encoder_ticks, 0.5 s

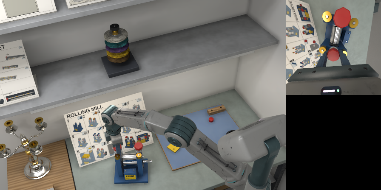R joints -52 46 -17 68 13 68 127, 526 430 196, 0 0 -100, -100 4 0, 39. Torso joints 580. Base. Camera -442 553 1417, 71 -20 -68, -33 -94 -6
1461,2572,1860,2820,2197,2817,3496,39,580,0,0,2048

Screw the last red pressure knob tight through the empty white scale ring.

1458,2574,1854,2817,2198,2822,3522,54,580,0,0,2048
